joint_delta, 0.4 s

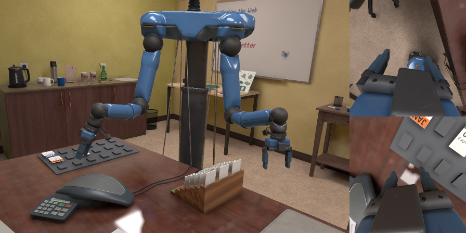R joints 13 14 88 -15 -87 65, 560 -385 79, 21 -32 -92, -97 -22 -14, 61. L joints 42 6 104 0 -104 -20, 384 490 88, 8 7 -99, 38 -93 -4, 94. Torso joints 678. Base. Camera 1621 357 598, -93 -26 -25, -28 96 3

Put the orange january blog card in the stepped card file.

R611647266472451735500 B500500500
